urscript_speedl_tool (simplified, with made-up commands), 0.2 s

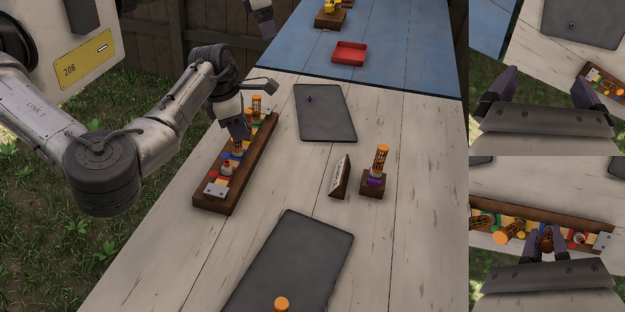R 12 518 728, 33 94 0, 2 0 -100, 22. L 95 423 1101, 31 95 0, -2 1 -100, 94. Camera 628, 0 63 78, 100 0 0

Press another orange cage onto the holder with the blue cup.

right: speedl(in_tool([-0.003, 0.000, 0.010, 0.02, 0.02, -0.01]), a=5)
right: rq_move(169)
left: speedl(in_tool([0.000, -0.001, 0.000, 0.00, 0.00, 0.00]), a=5)
left: rq_move(1)
